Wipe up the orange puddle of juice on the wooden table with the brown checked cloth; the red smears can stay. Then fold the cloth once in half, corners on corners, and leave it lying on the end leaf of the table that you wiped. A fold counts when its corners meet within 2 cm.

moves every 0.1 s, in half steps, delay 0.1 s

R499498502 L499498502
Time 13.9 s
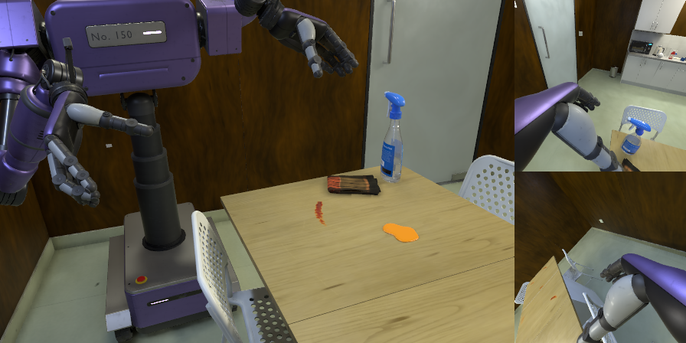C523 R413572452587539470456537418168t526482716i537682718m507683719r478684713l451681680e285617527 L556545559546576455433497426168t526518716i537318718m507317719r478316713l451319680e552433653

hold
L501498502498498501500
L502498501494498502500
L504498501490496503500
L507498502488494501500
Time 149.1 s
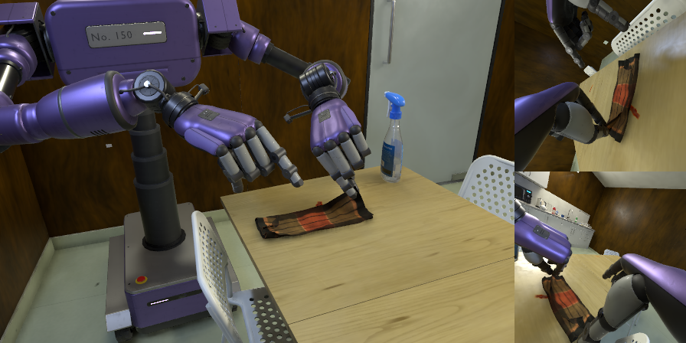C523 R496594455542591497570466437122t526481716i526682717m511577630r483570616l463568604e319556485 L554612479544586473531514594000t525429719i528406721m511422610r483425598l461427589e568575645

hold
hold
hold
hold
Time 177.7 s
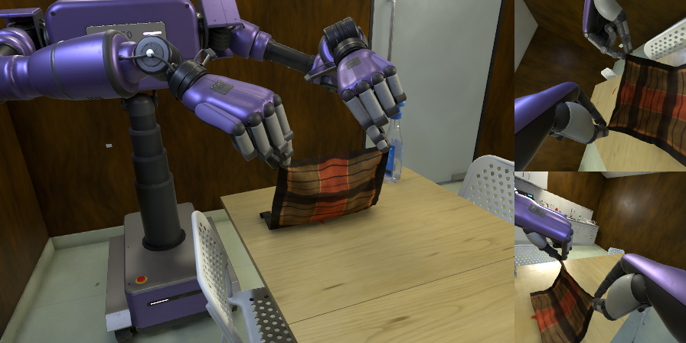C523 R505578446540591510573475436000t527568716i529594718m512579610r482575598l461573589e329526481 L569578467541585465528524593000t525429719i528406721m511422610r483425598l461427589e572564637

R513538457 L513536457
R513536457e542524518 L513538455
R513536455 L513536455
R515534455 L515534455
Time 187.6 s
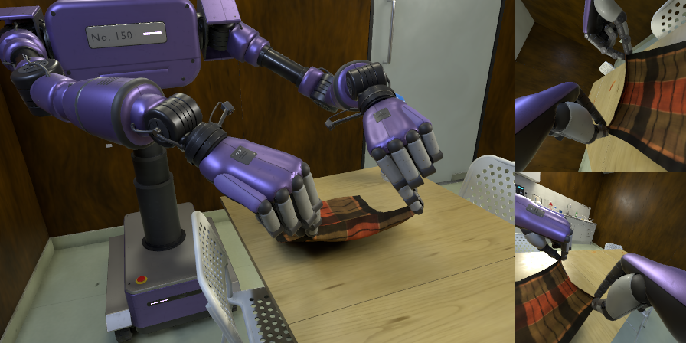C523 R516602415540591509572474436000t527568716i529594718m512579610r482575598l461573589e358535497 L579601436541584464529526592000t524429719i528406721m511422610r483425598l461427589e560574612

hold
hold
hold
hold
hold
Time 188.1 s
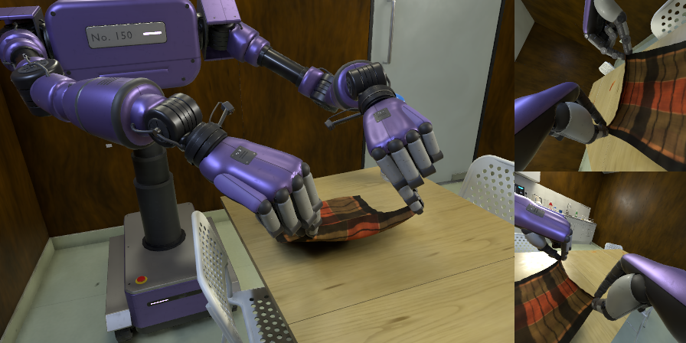C523 R516602415540591509572474436000t527568716i529594718m512579610r482575598l461573589e358535497 L579601436541584464529526592000t524429719i529406721m511422610r483425598l461427589e560574612

hold
hold
hold
hold
R489474522 L496480516
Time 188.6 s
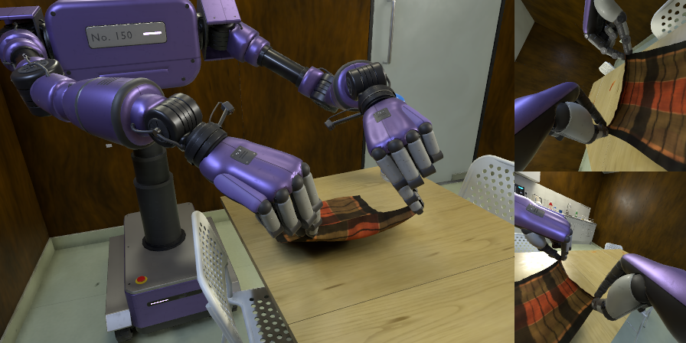C523 R516602415540591509572474436000t527568716i529594718m512579610r482575598l461573589e358535497 L579601436541584464529526592000t524429719i528406721m511422610r483425598l461427589e560574612

R487458535 L491462529
R482444540 L488448539
R481438545 L485446543
R482442548e478476487 L486448547
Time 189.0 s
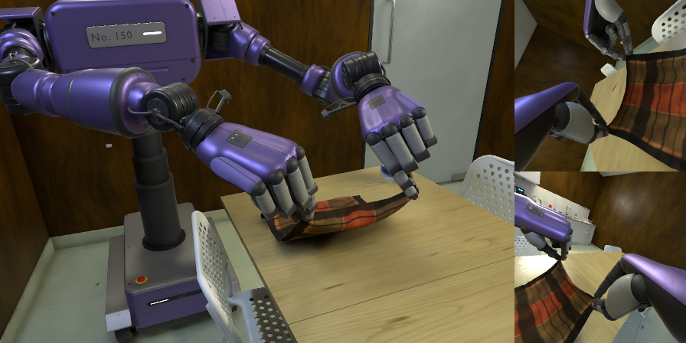C523 R514594421541591507571473436000t527568716i529594718m512579610r482575598l461573589e349532491 L577593442542583463529527592000t524429719i529406721m511422610r483425598l461427589e563573616

R483440550 L485448550
R481436553506500500500 L485442552
R481438553 L483442552
R481446553 L483446552
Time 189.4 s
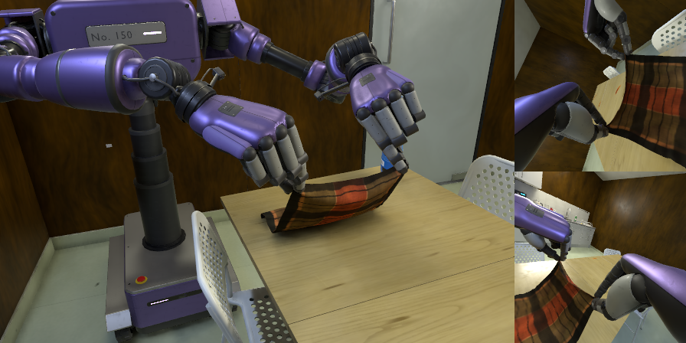C523 R510581433542590506571471435000t527568716i529594718m512579610r482575598l461573589e336522484 L573580454542582462529528592000t524429719i528406721m511422610r483425598l461427589e568568626

R481448553e491482496 L484450554
R480448555e491478496 L484448554
R480446555 L484446554
R480448557 L484446554
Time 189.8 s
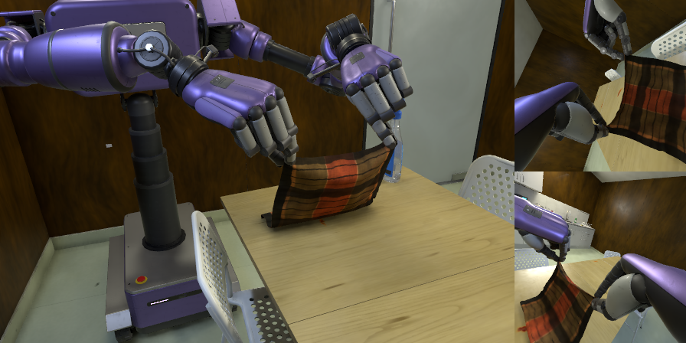C523 R507571442543590507570472435000t527568716i529594718m512579610r482575598l461573589e330517481 L570571464542583462529528592000t524429718i529406721m511422610r483425598l461427589e571565632

R480450557 L484448556
R481452559 L485452558
R481452561e498476501 L483452559
R481454559 L483452559
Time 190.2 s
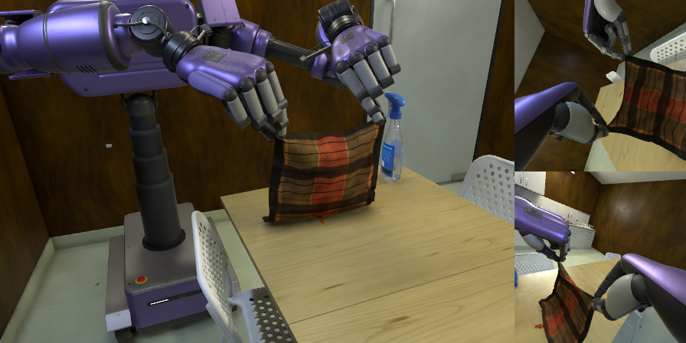C523 R502559456543590507570472435000t527568716i529594718m512579610r482575598l461573589e324509480 L566559477542583462529528592000t524429718i529406721m511422610r483425598l461427589e576557642

R479456562 L481454561
R478462564 L480460563
R480464563e498484501 L482462563
R480462563e496480501 L482460565
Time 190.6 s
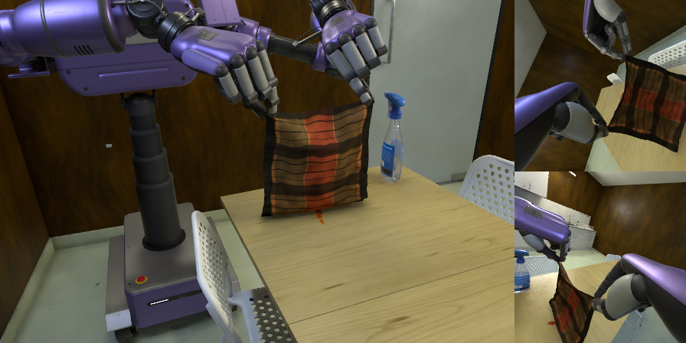C523 R499551467543590507570472435000t527568716i529594718m512579610r482575598l461573589e321505479 L562551488542582462529528592000t524429719i529406721m511422610r483425598l461427589e578552649

R479464566e496484501 L481462567
R479466568e501486502 L481466567
R480470563e501486502 L484472562
R484476554 L488478555
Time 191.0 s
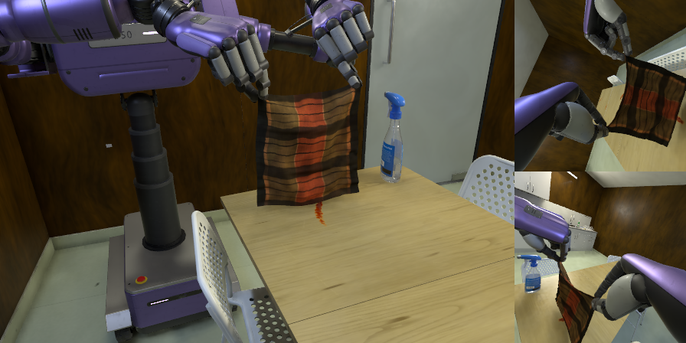C523 R494544481543590507571472435000t527568716i529594718m512579610r482575598l461573589e318500479 L557543501542582462529528591000t524429718i529406721m511422610r483425598l461427589e580543660

R485484543 L492482546
R490488532 L493486537
R494492516
R498496507 L503498510
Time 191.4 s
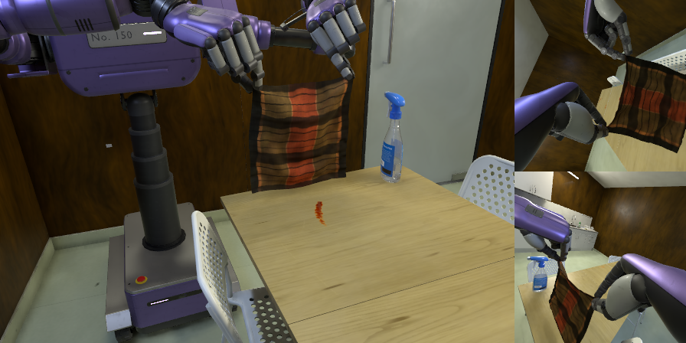C523 R491540489542591508571473435000t527568716i529594718m512579610r482575598l461573589e317496479 L555540510542583462529527592000t524429719i529406721m511422610r483425598l461427589e581535670

hold
hold
hold
hold
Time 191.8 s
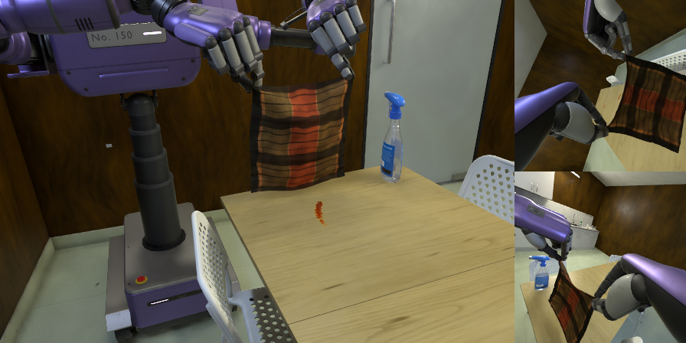C523 R491540489541591509572474435000t527568716i529594718m512579610r482575598l461573589e317496479 L555540510541584464529526592000t524429719i529406721m511422610r483425598l461427589e581535669

R499498502 L502498508
R499498504 L503498510
hold
R497496505 L502498508
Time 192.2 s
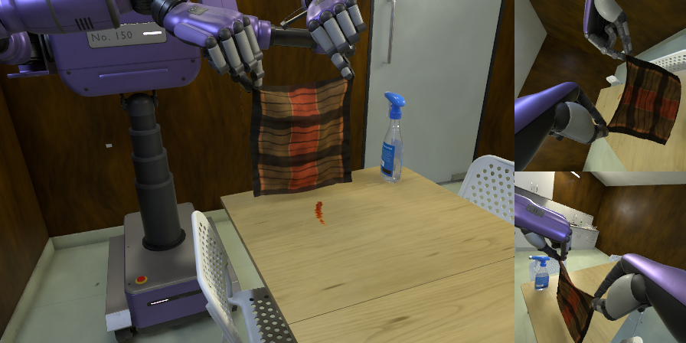C523 R491540489541591509572474435000t527568716i529594718m512579610r482575598l461573589e317496479 L555540510541584464529526592000t524429719i529406721m511422610r483425598l461427589e581535670

hold
hold
hold
hold
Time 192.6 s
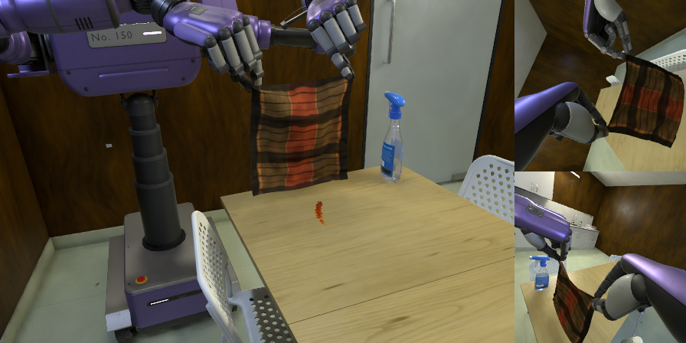C523 R491540489541591509572474435000t527568716i529594718m512579610r482575598l461573589e317496479 L555540510541584464529526592000t524429719i528406721m511422610r483425598l461427589e581534670

hold
hold
hold
hold
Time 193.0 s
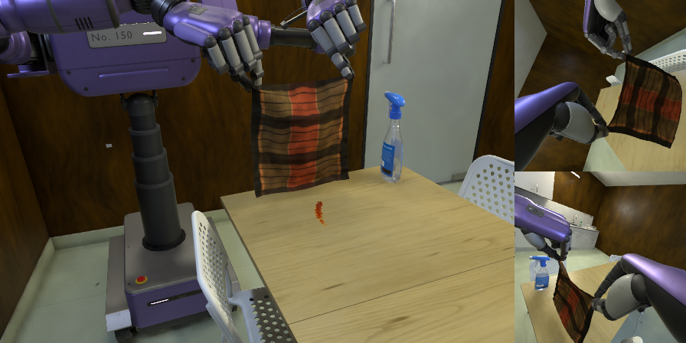C523 R491540489541591509572474435000t527568716i529594718m512579610r482575598l461573589e317496479 L555540510541584464529526592000t524429719i528406721m511422610r483425598l461427589e581534670

hold
hold
hold
hold
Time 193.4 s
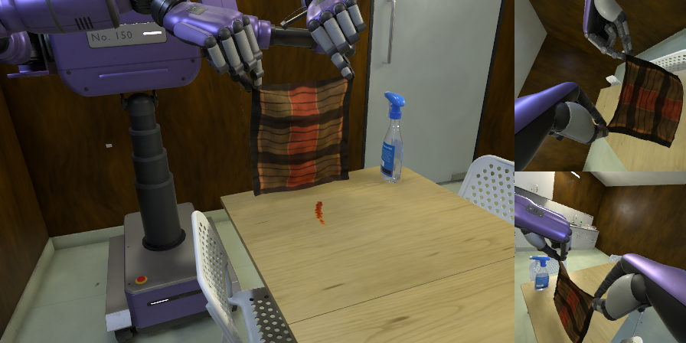C523 R491540489541591509572474435000t527568716i529594718m512579610r482575598l461573589e317496479 L555540510541584464529526592000t524429718i529406721m511422610r483425598l461427589e581534670

hold
hold
hold
hold
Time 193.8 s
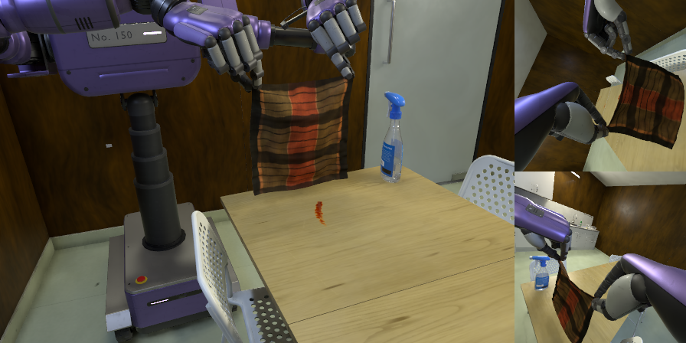C523 R491540489541591509572474435000t527568716i529594718m512579610r482575598l461573589e317496479 L555540510541584464529526592000t524429719i528406721m511422610r483425598l461427589e581534670

hold
hold
hold
hold
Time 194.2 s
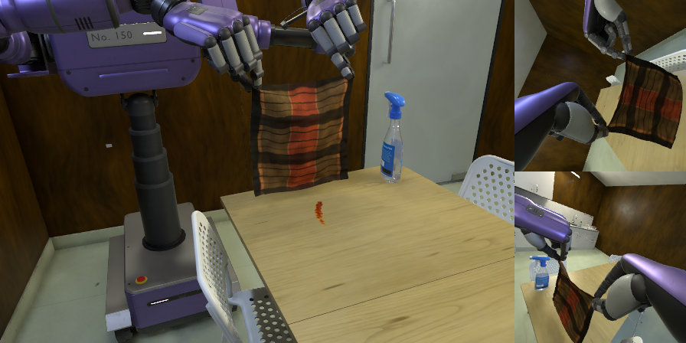C523 R491540489541591509572474435000t527568716i529594718m512579610r482575598l461573589e317496479 L555540510541584464529526592000t524429718i529406721m511422610r483425598l461427589e581534670

hold
hold
hold
hold
hold
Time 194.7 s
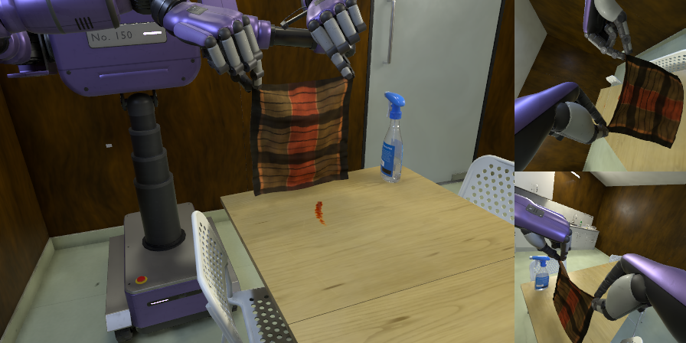C523 R491540489541591509572474435000t527568716i529594718m512579610r482575598l461573589e317496479 L555540510541584464529526592000t524429718i529406721m511422610r483425598l461427589e581534670

hold
hold
hold
hold
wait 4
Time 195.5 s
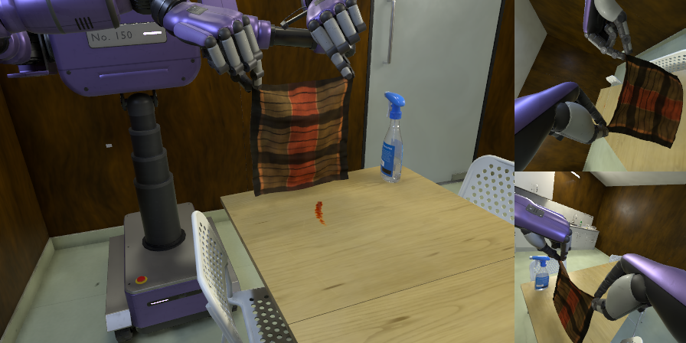C523 R491540489541591509572474435000t527568716i529594718m512579610r482575598l461573589e317496479 L555540510541584464529526592000t524429719i528406721m511422610r483425598l461427589e581534670

hold
hold
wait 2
R505520486 L506522490
R511542470 L511544472
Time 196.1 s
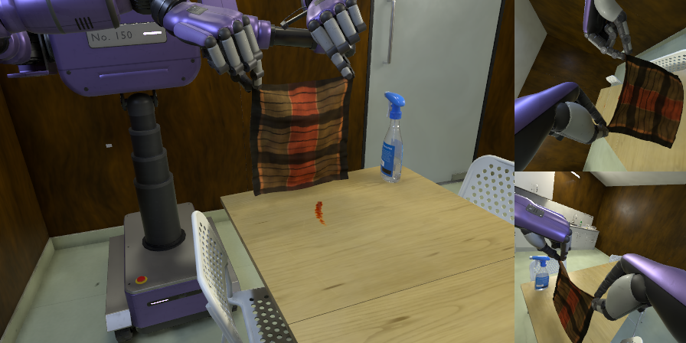C523 R491541488541591508572474436000t527568716i529594718m512579610r482575598l461573589e317497479 L555541510541583464529526592000t524429718i529406721m511422610r483425598l461427589e581535669

R515556457e507542496 L516556458
R514550453 L518548454
R512536453 L515534455
R514528451 L514528453
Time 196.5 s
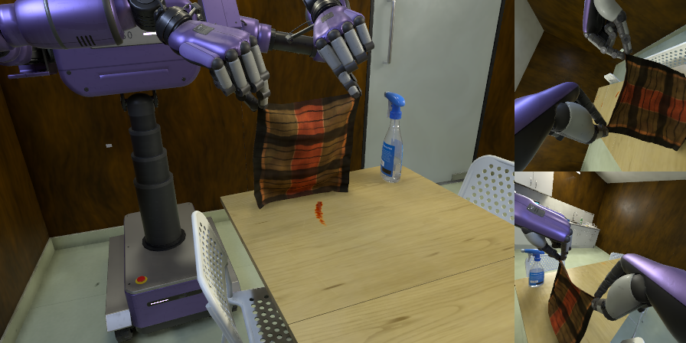C523 R495551479540591510573475436000t527568716i529594718m512579610r482575598l461573589e318501479 L559552501541584465528525593000t524429718i529406721m511422610r483425598l461427589e580543663

R516532446 L517530448
R518534445e517538502 L518532445
R516530446e519532503 L518528445
R516526446e522532504 L516524446
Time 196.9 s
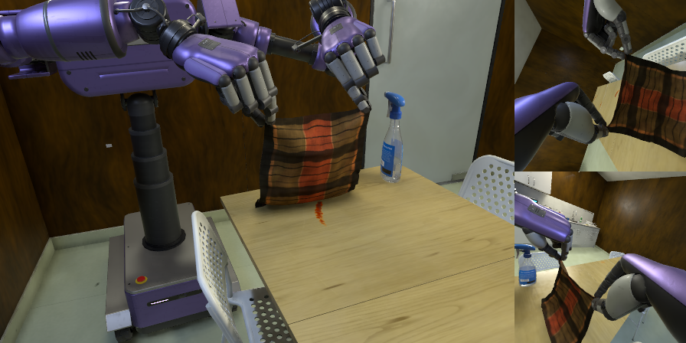C523 R499558467540591510573476436000t527568716i529594718m512579610r482575598l461573589e321507479 L562559489541585466528524593000t524429718i529406721m511422610r483425598l461427589e578552652

R516526446e526534505 L516524446
R516530444e531538506 L518528445
R516532446e529538507 L519530447
R515534448e531540508 L515532450
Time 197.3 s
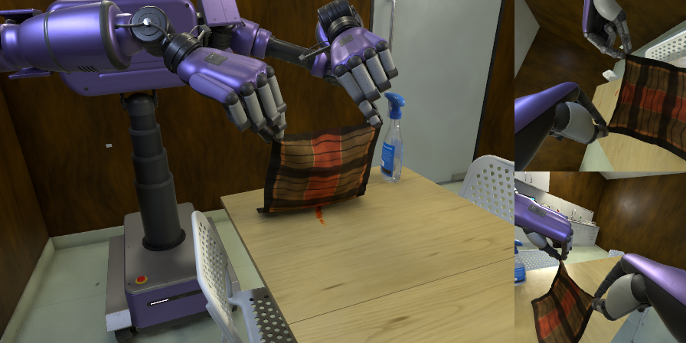C523 R503565455539591510573476436000t527568716i529594718m512579610r482575598l461573589e325510480 L567565476541585466528524593000t524429719i528406721m511422610r483425598l461427589e575558641

R515538450e532542510 L516536452
R515538450 L518536452
R514540453 L515540455
R515542455 L515540455
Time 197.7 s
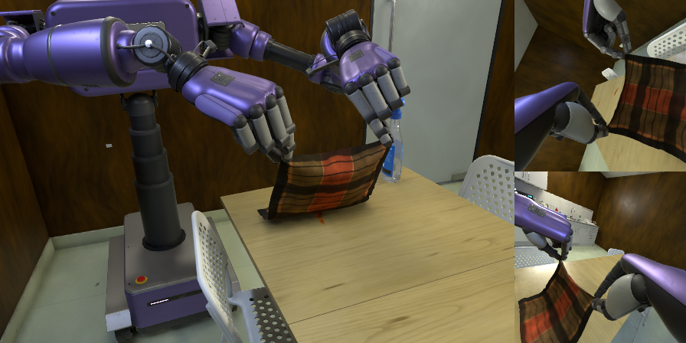C523 R506573444539591511573476436000t527568716i529594718m512579610r482575598l461573589e330515481 L570574465541585466528524593000t524429719i529406721m511422610r483425598l461427589e572563633

R513544455 L515540455
R513544455 L515542455
R513544457 L515542457
R511544458 L513542457
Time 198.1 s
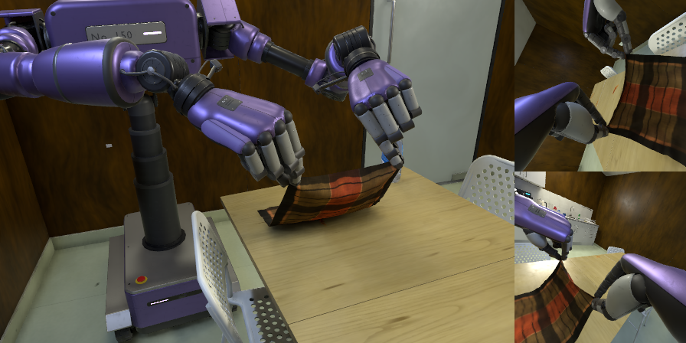C523 R510583433540591511573476436000t527568716i529594718m512579610r482575598l461573589e337523484 L573583455540585465529524593000t524429719i529406721m511422610r483425598l461427589e568568625

R512544459 L514544459
R512546459 L513544457
R512546459 L514544459
R510544462 L514544461
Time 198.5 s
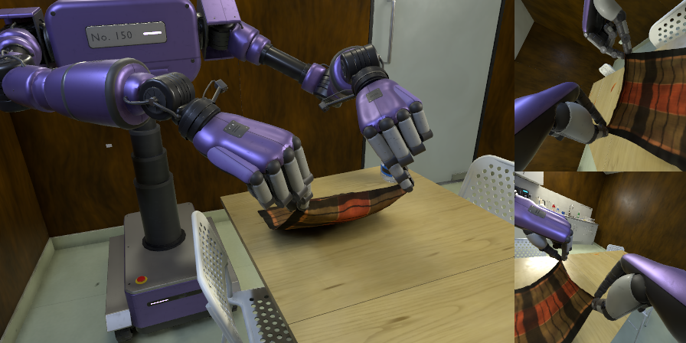C523 R513593424540591511573476436000t527568716i529594718m512579610r482575598l461573589e346530489 L577594445541585465529524593000t524429718i529406721m511422610r483425598l461427589e564572618

R508538467495504497500 L511540466
R506532476 L509532473
R501520489 L504516484
hold
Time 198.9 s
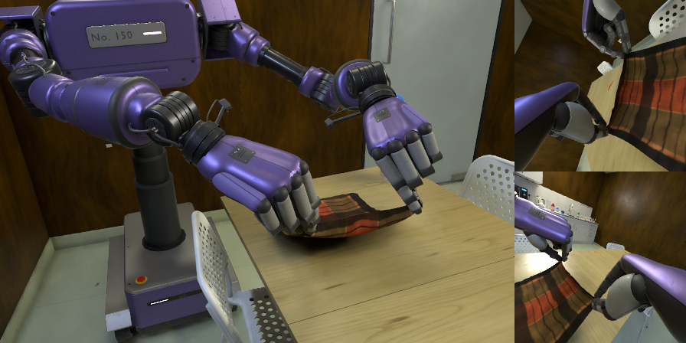C523 R515601416540591512573476437000t527568716i529594718m512579610r482575598l461573589e357535496 L579603437540585465529525593000t524429718i529406721m511422610r483425598l461427589e560574612

hold
hold
R494494510
hold
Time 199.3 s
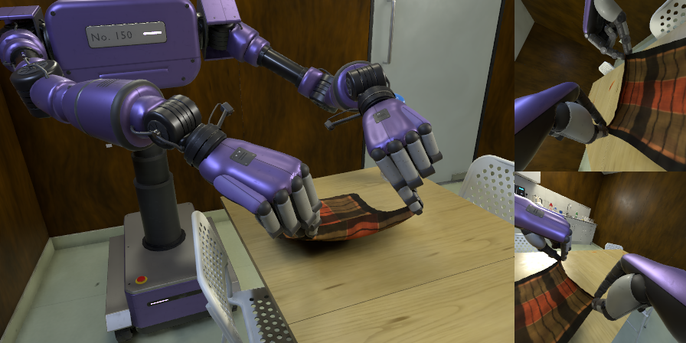C523 R516602416541591509572474436000t527568716i529594718m512579610r482575598l461573589e358536497 L579602437541584464529526592000t524429719i529406721m511422610r483425598l461427589e560575613

L501498502
L500498500
hold
hold
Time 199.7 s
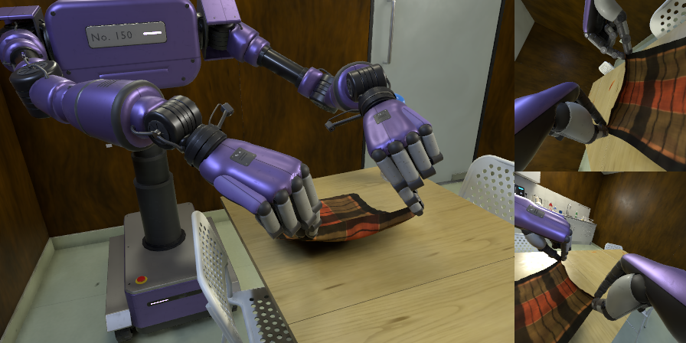C523 R516602416541591509572474436000t527568716i529594718m512579610r482575598l461573589e358536496 L579603437541584464529526592000t524429719i529406721m511422610r483425598l461427589e560575613

hold
L499496502
hold
hold
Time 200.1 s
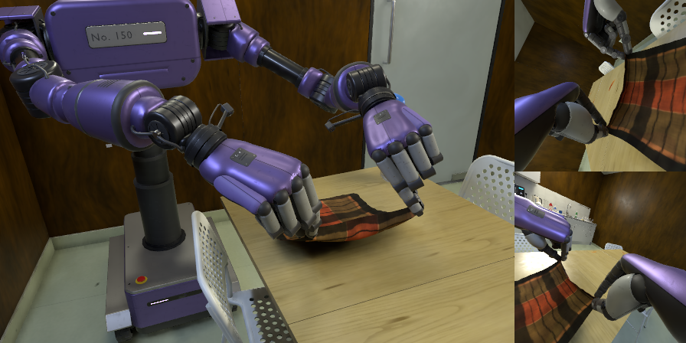C523 R516602416541591509572474436000t527568716i529594718m512579610r482575598l461573589e358536496 L579603437541584464529526592000t524429719i529406721m511422610r483425598l461427589e560575612

hold
hold
hold
hold
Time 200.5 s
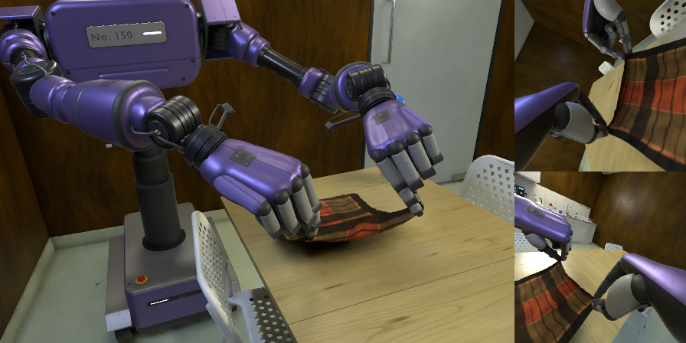C523 R516602416541591509572474436000t527568716i529594718m512579610r482575598l461573589e358536496 L579603437541584464529526592000t524429719i529406721m511422610r483425598l461427589e560575612

hold
hold
hold
hold
hold
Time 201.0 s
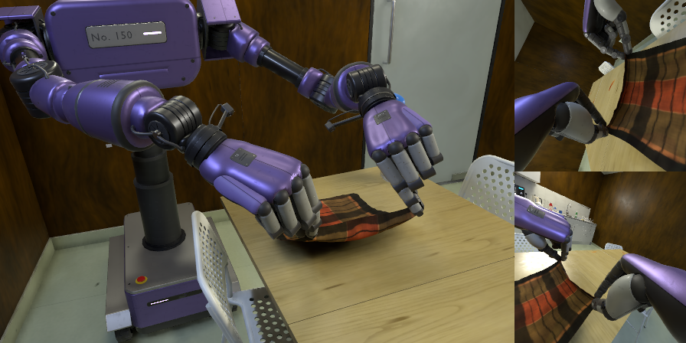C523 R516602416541591509572474436000t527568716i529594718m512579610r482575598l461573589e358536496 L579603437541584464529526592000t524429719i529406721m511422610r483425598l461427589e560575612

R487484528501498502500 L492490525502502499500
R481476551503496503500e484492488 L482482548506504498500
R476470563504494505500 L479476562506506498500
R474470563504492505500 L478478562506508498500
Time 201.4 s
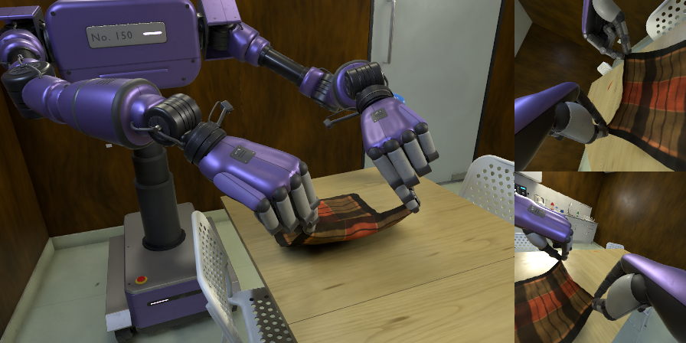C523 R514602420540591511573476436000t527568716i529594718m512579610r482575598l461573589e352535493 L578602441541584464530524592000t524429719i529406721m511422610r483425598l461427589e562575616

R476478563 L480488563
R478480562 L480490563507502502500
R476478565507498502500e477496490 L480486563
R475482567 L480486563e513488525
